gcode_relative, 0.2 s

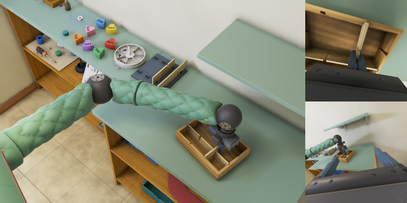R 417 -551 1080, 96 29 -7, 28 -96 -7, 110. L 769 -239 865, 1 0 -100, -22 -98 0, 4. Base. Camera 96 -451 1979, 48 39 -78, 63 -78 0

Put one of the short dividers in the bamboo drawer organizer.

T2 G91 G1 X0.0 Y-0.4 Z-5.0 A0.0 B0.0 C0.0 S0.1
